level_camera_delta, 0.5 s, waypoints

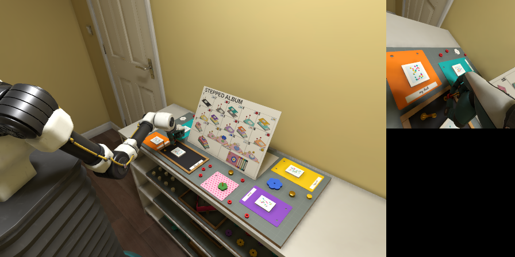R -155 724 967, 0 100 0, 27 0 96, 3, tips 17 33 106, 18 59 108, 6 45 65, -10 42 58, -22 41 53. Base. Camera 1558, -5 56 83, 100 8 0

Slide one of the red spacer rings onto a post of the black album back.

R500512500500500499497t500502499i501496498m500500500r500499500l500500500 B500500500
